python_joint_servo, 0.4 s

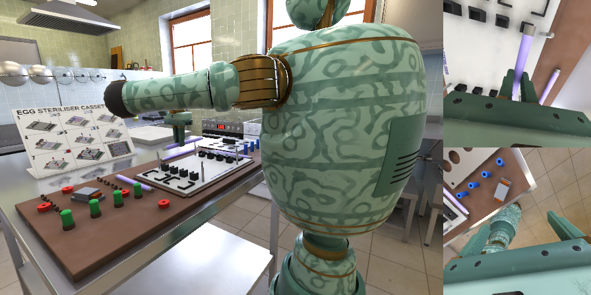R joints 145 54 -126 119 -95 100 -156, 396 -262 241, 0 0 -100, 0 -100 0, 110. L joints 88 50 -79 104 125 -117 23, 479 249 122, 0 0 -100, 94 34 0, 15. Torso joints 338. Base. Camera -312 565 323, 81 -52 -26, -55 -84 -3
right.servo_j([2.536, 0.949, -2.193, 2.085, -1.657, 1.745, -2.721])
right.gripper.move(0.110)
left.servo_j([1.541, 0.872, -1.380, 1.814, 2.184, -2.049, 0.393])
left.gripper.move(0.015)
torso.move(0.338)
base.move(0.000, 0.000, 0.000)

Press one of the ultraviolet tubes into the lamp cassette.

left.servo_j([1.427, 0.867, -1.372, 1.801, 2.047, -1.960, 0.322])
left.gripper.move(0.000)
